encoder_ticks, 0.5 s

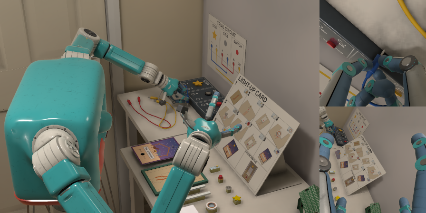R joints 36 46 8 118 106 -66 78, 438 -194 432, 32 94 -11, 94 -33 -12, 126, tips 0 -73 123, 72 0 123, 0 72 123, -72 0 123. L joints -13 84 -17 95 34 -16 57, 426 638 48, 75 15 -65, -63 -15 -76, 0, tips 0 20 123, 9 0 124, 0 17 79, -10 0 124. Torso joints 457. Base. Camera 290 -1390 1159, 1 87 -50, 100 -2 -2
2462,2576,2135,3390,3250,1301,2933,126,0,-73,123,72,0,123,0,72,123,-72,0,123,1900,3008,1852,3133,2434,1862,2702,0,0,20,123,9,0,124,0,17,79,-10,0,124,457,0,0,2048

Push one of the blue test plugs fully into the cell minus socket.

2462,2576,2135,3390,3250,1301,2933,126,0,-73,123,72,0,123,0,72,123,-72,0,123,1912,2963,1868,3116,2389,1854,2691,0,0,20,123,0,0,119,0,17,79,0,0,118,457,0,0,2048
